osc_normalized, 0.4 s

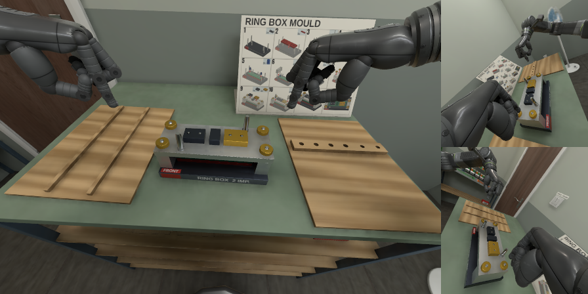R 463 -159 193, 14 32 -94, 60 73 33, 0, tips 21 44 80, 17 48 124, 6 44 74, -10 40 66, -23 39 59. L 466 147 203, 4 -34 -94, -36 87 -34, 0, tips 21 -44 80, 18 -46 124, 6 -43 75, -10 -41 67, -23 -38 60. Base. Head -4 30. Camera 226 -7 337, 69 -7 -72, -8 -100 2

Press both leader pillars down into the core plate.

[-0.283, -0.290, 0.134, 0.000, 0.000, 0.000, 1.00, 0.000, 0.000, 0.000, 0.000, 0.000, 0.000, 0.000, 0.000, 0.000, 0.000, 0.000, 0.000, 0.000, 0.000, 0.000, -0.015, 0.251, 0.099, 0.000, 0.000, 0.000, 1.00, 0.000, 0.000, 0.000, 0.000, 0.000, 0.000, 0.000, 0.000, 0.000, 0.000, 0.000, 0.000, 0.000, 0.000, 0.000, 0.000, 0.000, 0.000, 0.000, 0.000]
